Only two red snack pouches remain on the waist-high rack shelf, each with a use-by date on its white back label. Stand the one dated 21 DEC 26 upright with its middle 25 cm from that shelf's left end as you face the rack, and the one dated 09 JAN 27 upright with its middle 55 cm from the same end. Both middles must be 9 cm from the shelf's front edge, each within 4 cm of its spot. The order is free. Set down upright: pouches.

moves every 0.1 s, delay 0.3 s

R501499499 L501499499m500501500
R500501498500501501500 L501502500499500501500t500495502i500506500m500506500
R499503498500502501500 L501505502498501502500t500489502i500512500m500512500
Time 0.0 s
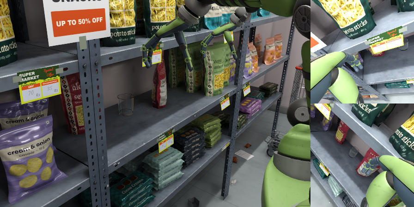C523 R571573561500600500404500528118t515472641i523610644m506610644e670514497 L513560469500600500596500471118t515527641i523390644m506390644e575511372

R496509497500506503500 L501513506496503504500i500507500m500504500
R493515496500509505500 L500522510493505507500t500489503i500507501m500504500
R489521496500514508500 L500534515490507510500t500499500i500502500m500503500
R485526496500517510500 L500544520487509513500t500493501i500505500m500503500
R481528499499520513500 L499550524485511514500t500502498i500501499m500503500
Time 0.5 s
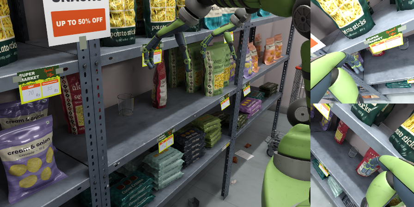C523 R570574561499600500405499531118t515472641i523610644m506610644e670514496 L513562470498600497595501470103t515517643i523399644m506398644e574512374

R477528502499520515500 L499554526484512515500
R475527507498520516500 L497554527484512516500m500501500
R474525510498519517500 L495554529484512517500i500499500
R474523513497519518500 L491552531484512517500
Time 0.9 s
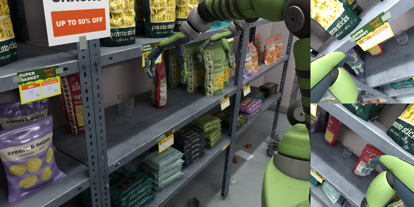C523 R565582560488599500413490548118t515472641i523610644m506610644e669513493 L511575475485598484591508460095t515513644i523404644m506402644e573513383

R474521515496518520500 L487549533485513517500
R474518518496516521500 L482546535485513517500
R474517520495515521500 L478541538485513517500
R475515521495514521500 L473536542485513517500
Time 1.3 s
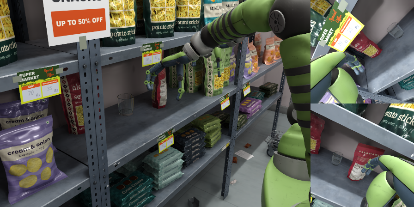C523 R556590563471596501427477565118t515472641i523610644m506610644e663512494 L508591484466589471584514447098t515516643i523403644m506403644e571517398

R475515523494514521500 L467530546485513517500
R476514524494513522500 L461523549486513517500
R477513525493512522500 L456516551486513517500
R478512527493511523500 L453510552487513517500
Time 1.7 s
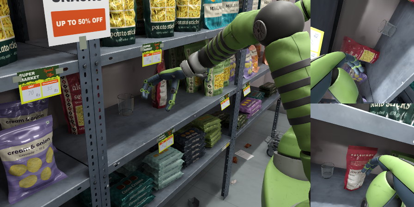C523 R546595570451587501445468577118t515472641i523610644m506610644e659513505 L500604495447576462573518434098t515516643i523403644m506403644e569526416

R479510528492509523500 L451506551487512516500
R482509527492507522500 L450503550488512516500
R485507525492505520500 L449501549488512516500
R489505519493503516500 L451499544489511515500
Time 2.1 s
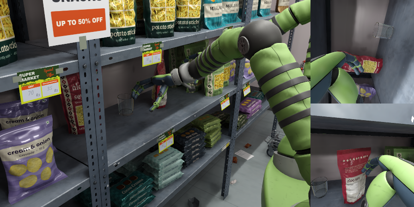C523 R538599578433574502464464586118t515472641i523610644m506610644e652515516 L485608511430560460560518422098t515516643i523403644m506403644e566539431

R493503514495502512500 L455498538490510514500
R496501508497501507500 L464497529493508512500
R499500504 L473497519495506509500
L483497510497504506500
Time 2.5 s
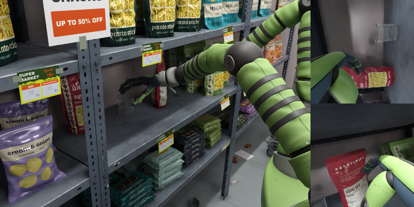C523 R532601586419559501475466591118t515472641i523610644m506610644e641516521 L468608526418543462548515414098t515516643i523403644m506403644e561554442

L492498505
hold
hold
hold
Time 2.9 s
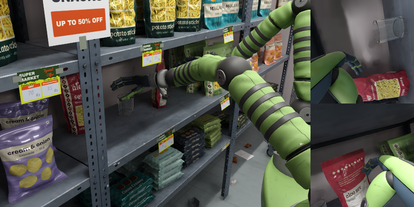C523 R531601587417556500477467592118t515472641i523610644m506610644e639516522 L459607532412533465541513410098t515516643i523403644m506403644e559561446

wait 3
R501498497 L501498498
L501497497
hold
R501498498
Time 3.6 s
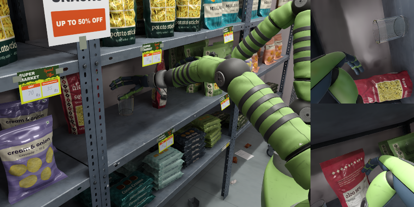C523 R531601587417556500478467592118t515472641i523610644m506610644e639516522 L459607533412532465541513410098t515516643i523403644m506403644e558562446

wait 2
R500498501499500502500 L498498500499501501500
R499498503498500504500 L493497503498501502500t500499502i500503500m500503500
R496499509495501508500 L484496507496503505500t500494502i500509500m500508500
R494500514493501512500 L475494510495504508500t500487501i500512500m500512500
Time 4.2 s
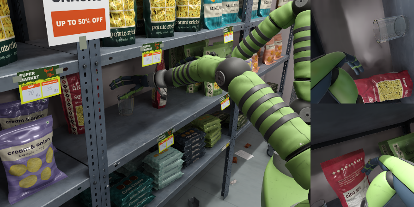C523 R531601587417556500478467592118t515472641i523610644m506610644e639516522 L459607532412532465541513410098t515516643i523403644m506403644e558561446

R492500519491502515500 L464492509493505510500t500496501i500501500m500499500
R491500523490501518500 L456491506491505512500t500495500i500501500m500499500
R491500525489501519500 L451490499491505512500t500504497i500503500m500504500
R491500526489500520500 L450490492490504512500t500496498m500505500
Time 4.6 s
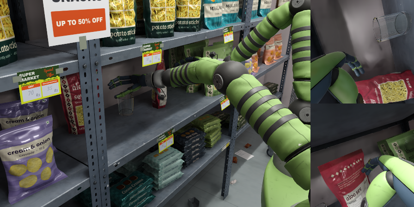C523 R529600590413549498481470593118t515472641i523610644m506610644e634517525 L454605535409526466537512408080t515507645i523413644m506412644e556568448

R492500526489500520500 L454490486491503511500t500494500m500505500
R492500527489499520500 L460492483492502509500t500498500i500502500m500500499
R493500527488499520500 L467494482494501507500t500502499i500501500m500502500
R493501528488498519500 L472495482495500505500t500498500m500501500
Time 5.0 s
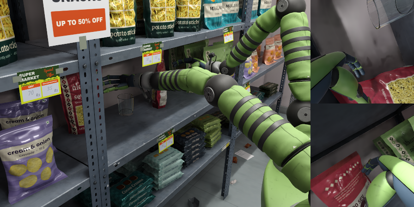C523 R526600598405531494487478597118t515472641i523610644m506610644e623521530 L439602535406512469532506406079t515508644i523415644m506413644e549578448

R493501527488498519500 L478496485496500504500i500502500
R493501526488497519500 L484497488497500503500t500493502i500505500m500501500
R492501525488497519500 L491498492t500497500m500505500
R492501525488496519500t500502501i500498500m500498500 L495499494t500496501i500505500
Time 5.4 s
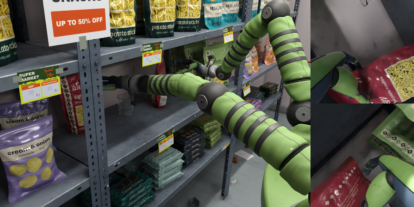C523 R523599606401510490489489599118t515472641i523610644m506610644e614528538 L428600530405503469531502405075t515505644i523416644m506415644e545581446

R490501523489496519500t500504501m500499500 Lt500496500i500505500m500505500
R488500520489495519500t500501501m500498500e476531523 Lt500495501i500505500m500505500
R484500515490494519500m500499500 Lt500495501i500505500m500505500
R480500510490492519500 Lt500495501i500505500m500505500
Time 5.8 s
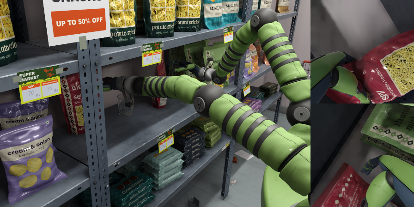C523 R520599614402489486486500599118t515473641i523609644m506609644e607536545 L425600528405500469531500405064t515500645i523422644m506420644e544582446

R477501503493489518500 Li500505500m500505500
R475502496495486516500 Lt500496500i500506500m500505500
R475503488499484512500 Lt500496500m500505500
R476505483502483508500 Lt500495500i500506499m500505500
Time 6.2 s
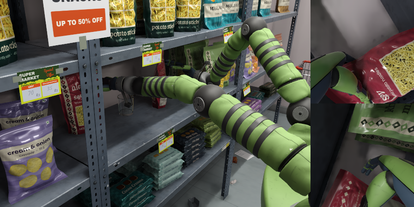C523 R515598619407468482479508597118t515474641i523608644m506609644e600545551 L424600527405500469531500405055t515496646i523425644m506426644e544582446

R479504481504484505500 Lt500501500i500501499m500505500
R484504482505486503500 Lm500505500
R489503484505489502500 Lm500506500
R493503487504492501500t500508502i500497500m500497500 Lm500506499
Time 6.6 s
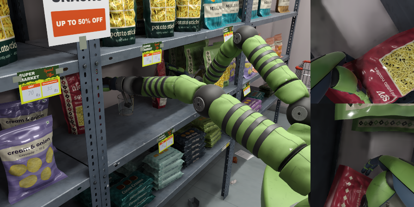C523 R508598615416456468462506592118t515474641i523608644m506609644e595554555 L424600527405500469531500405048t515493646i524428644m506431644e544582446

R496500491t500517502i500495500m500495500 Lm500506499
Ri500495500m500495500 Lm500507499
R499498497t500511501i500495500m500495500 Lt500498500m500502499
Ri500495500m500495500 Lt500493501i499504499m500502498
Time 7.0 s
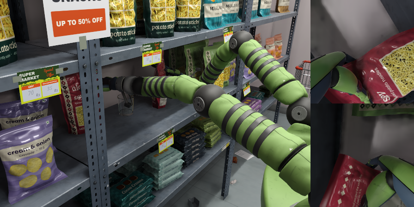C523 R504600610421456456451500587113t515478642i523606644m506607644e593557557 L424600527405500469531500405050t515496646i523428643m506435645e544582446

Ri500495500m500495500 Lt500489502i499506499m500504498
Rt500498497i500494500m500495500 Lt500489502i499507499
Rt500498499i500494500m500495500 Lt500490501m500506498
Rt499500499i500494500m500495500 Lt500491501i500506499
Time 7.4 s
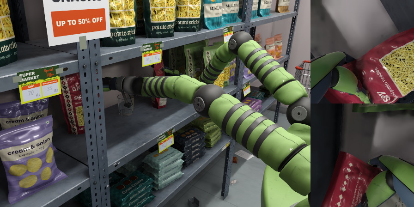C523 R504600609422456455450500587093t516492645i523600644m506600644e593558557 L424600527405500469531500405046t515494646i523430643m506436644e544582446

Ri500494500m500495500 Lm500506499
Ri500494500m500495500 Lt500491501i500505499
Rt500504498i500494500m500495500 Li499505499m500506499
Rt501506499i500495500m500495500
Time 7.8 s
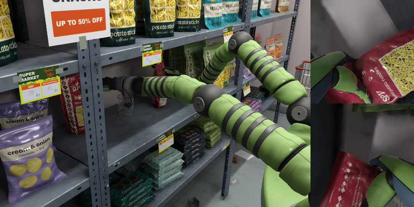C523 R504600609422456455450500587090t515488643i523593643m506594644e593558557 L424600527405500469531500405039t515489647i523433643m506438643e544582446

Rt500506501i500494500m500495500 Li499505499
Rt500506501i500495500m500495500 Lt500491500m500505498
Rt500505501i500495500m500495500 Lt500491501
Rt500505501i500495501m500495500 Li500505499m500505499
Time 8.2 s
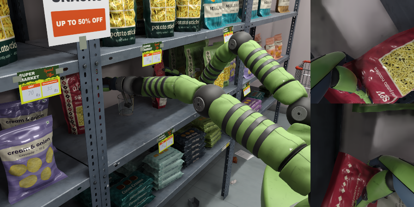C523 R504600609422456455450500587081t515491643i523587643m506587644e593558557 L424600527405500469531500405036t515488647i522435643m506440644e544582446

Rt499505501i500495501m500495500 Lt500491501m500506499
Rt499505501i500495500m500495500
Rt500505501i500495500m500495500
Rt500501500i500499500m500495500 Li499505499
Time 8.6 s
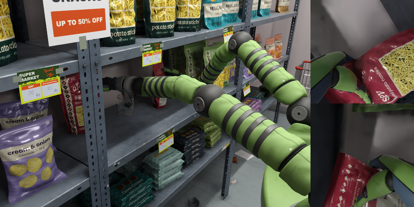C523 R504600609422456455450500587070t516496644i523582644m506581644e593558557 L424600527405500469531500405034t515487647i523435643m506441644e544582446

Rm500495500 Lt500491500
Rm500495500
Rm500494500 Li500505499m500505499
Rt500501500m500494499 Lt500490501i500506499
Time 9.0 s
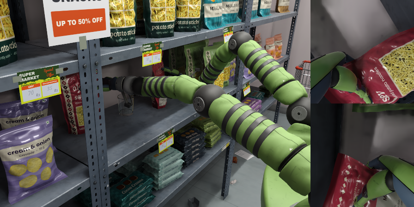C523 R504600609422456455450500587065t515497644i523580644m506576644e593558557 L424600527405500469531500405032t515487647i522436643m506442644e544582446

Rt500502501i500498500m500498499 Lm500506499
Rt500507501i500495499m500498498 Lt500490501
Rt500511503i499493499m500496499 Lt500490501
Rt500512503i499494499m500495499 Li499506498m500505498
Rt500511502i500494499m500495499
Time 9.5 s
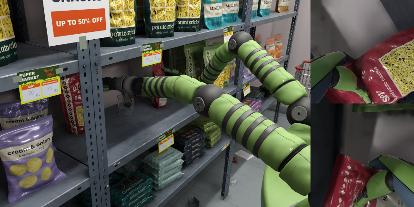C523 R504600609422456455450500587065t515496644i523579644m506574644e593558557 L424600527405500469531500405030t515486647i523437643m506444644e544582446

Rm500495499 Lt500490500
Rt499509501i500495499m500495499
Rt499509502i499495500m500494499
Rt499510502i499495500m500494499 Li500507499
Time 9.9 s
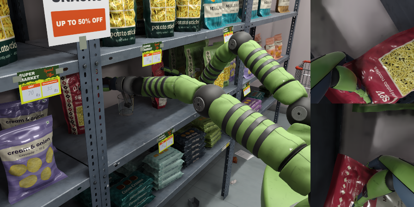C523 R504600609422456455450500587055t516503646i523574643m506572644e593558557 L424600527405500469531500405029t515485647i523437643m506445643e544582446

Ri500495500m500494499 Lt500490501
Rt500509501 Lm500505499
Ri500496499m500495499 Lt500489501i499507498
Rt500509501i499496499m500494499
